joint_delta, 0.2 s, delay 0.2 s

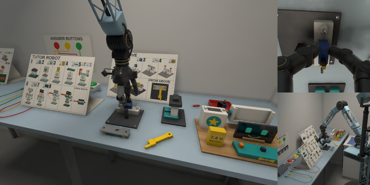R joints 4 36 7 111 -10 31 -8, 695 11 74, 6 -1 -100, 95 30 5, 14, tips 0 -20 175, 30 94 176, 0 18 177, -30 94 176. Torso joints 491. Base. Camera 246 -341 369, 78 48 -41, 53 -85 0

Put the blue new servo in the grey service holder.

R499504499500499496501486t500515494i500500500m500477490r500501500 B500500500
